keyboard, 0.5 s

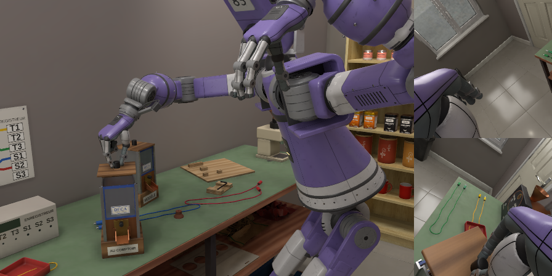R -268 345 1155, 0 100 -2, -76 -2 -65, 6, tips 16 32 124, 16 60 126, 7 45 63, -10 43 56. L 93 82 706, 0 100 0, 77 0 64, 96, tips 15 12 123, 21 -106 124, 4 -106 125, -13 -107 122. Base. Camera 611, 0 23 97, 100 2 0

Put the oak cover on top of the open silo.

R> f11 s1 x6
